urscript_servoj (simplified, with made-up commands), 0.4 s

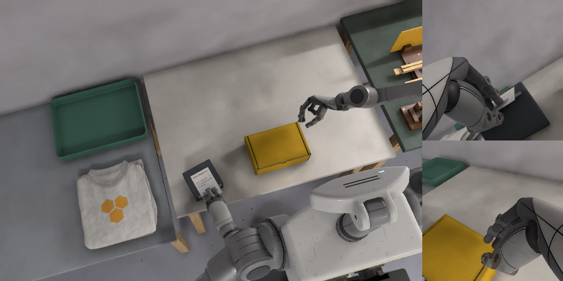R joints 71 68 -109 109 -41 4 174, 505 -121 144, -33 56 -76, 92 35 -15, 15, tips 16 35 134, 26 66 135, 7 66 135, -11 43 71. L joints -20 53 -57 120 -82 -73 115, 346 289 80, 71 17 -68, -66 -16 -73, 9, tips 16 -36 135, 26 -60 136, 7 -62 135, -11 -44 72. Torso joints 823. Base. Camera -36 299 1561, 37 -4 -93, -26 -96 -6
right: servoj([1.2323, 1.1784, -1.9063, 1.8979, -0.7166, 0.0639, 3.0305])
right: rq_move(219)
right: set_thumb([0.016, 0.035, 0.134])
right: set_index([0.026, 0.066, 0.135])
right: set_middle([0.007, 0.066, 0.135])
right: set_ring([-0.011, 0.043, 0.071])
left: servoj([-0.3474, 0.9168, -0.9895, 2.0924, -1.4271, -1.2797, 2.0006])
left: rq_move(233)
left: set_thumb([0.016, -0.036, 0.135])
left: set_index([0.026, -0.060, 0.136])
left: set_middle([0.007, -0.062, 0.135])
left: set_ring([-0.011, -0.044, 0.072])
set_torso([0.823])
set_base([0.000, 0.000, 0.0000])

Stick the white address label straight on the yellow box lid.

right: servoj([1.2310, 1.1788, -1.9057, 1.8983, -0.7171, 0.0633, 3.0299])
right: rq_move(220)
right: set_thumb([0.016, 0.036, 0.134])
right: set_middle([0.007, 0.065, 0.135])
left: servoj([-0.3578, 0.9441, -0.9869, 2.1833, -1.4042, -1.2966, 1.9361])
left: rq_move(255)
left: set_thumb([0.017, -0.043, 0.133])
left: set_index([0.025, -0.054, 0.134])
left: set_middle([0.007, -0.058, 0.134])
left: set_ring([-0.011, -0.044, 0.067])
